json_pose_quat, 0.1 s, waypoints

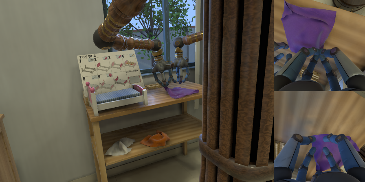R 737 -289 821, 0 0 -100, -92 40 0, 42, tips 0 -30 179, 31 0 179, 0 31 179, -31 0 179. L 674 -127 831, -1 -21 -98, -88 47 -9, 0, tips 0 11 178, 10 2 176, 1 -8 179, -10 0 179. Base. Camera -446 514 1144, 90 -34 -26, -37 -92 -8
{"right": {"position": [0.737, -0.289, 0.821], "rotation": [0.001, -0.547, 0.837, 0.002], "gripper": 0.042, "thumb": [0.000, -0.030, 0.179], "index": [0.031, 0.000, 0.179], "middle": [0.000, 0.031, 0.179], "ring": [-0.031, 0.000, 0.179]}, "left": {"position": [0.674, -0.127, 0.831], "rotation": [0.058, 0.507, -0.855, 0.088], "gripper": 0.000, "thumb": [0.000, 0.011, 0.178], "index": [0.010, 0.002, 0.176], "middle": [0.001, -0.008, 0.179], "ring": [-0.010, 0.000, 0.179]}, "base": [0.000, 0.000, 0.000]}

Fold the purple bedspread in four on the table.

{"right": {"position": [0.737, -0.286, 0.820], "thumb": [0.000, -0.031, 0.179], "index": [0.030, 0.000, 0.179], "middle": [0.000, 0.030, 0.179], "ring": [-0.030, 0.000, 0.179]}, "left": {"position": [0.674, -0.126, 0.830], "thumb": [0.000, -0.007, 0.166], "index": [-0.014, 0.000, 0.160], "middle": [0.000, 0.021, 0.158], "ring": [0.020, 0.000, 0.158]}}
